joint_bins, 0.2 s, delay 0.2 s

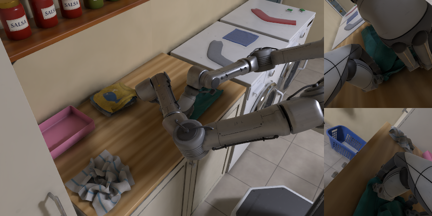R joints 61 6 -64 80 66 -60 -15, 560 228 17, 0 0 -100, -3 100 0, 0, tips 18 48 131, 23 62 135, 7 60 134, -11 57 132. L joints 50 48 -47 83 98 -70 -57, 667 230 18, 0 -1 -100, -3 100 -1, 0, tips 19 -49 131, 20 -63 135, 5 -60 134, -11 -57 131. Torso joints 768. Base. Camera 55 969 915, 49 -56 -67, -76 -65 0

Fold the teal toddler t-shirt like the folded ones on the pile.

128 128 128 128 128 128 128 0 128 128 128 128 128 128 128 128 128 128 128 128 128 128 128 128 128 128 128 0 128 128 128 128 128 129 128 129 128 128 129 128 128 128 128 128
